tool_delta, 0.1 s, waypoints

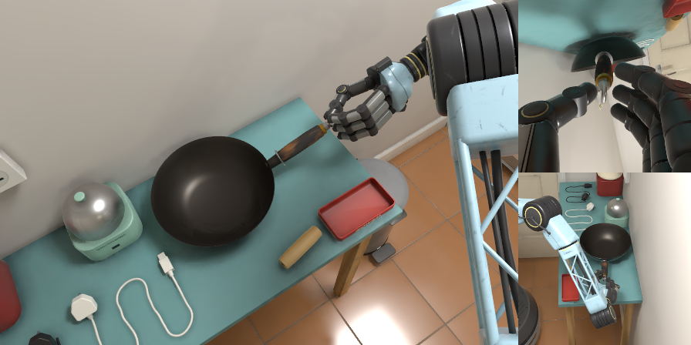R 121 761 570, -84 34 -41, 34 -25 -91, 19, tips 0 -22 176, 30 20 178, 0 20 178, -30 20 178. Base. Camera 894, -6 86 50, 100 7 0

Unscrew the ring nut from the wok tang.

R499499501500500499490t500507498i500493498m500493498r500493498 B500500500
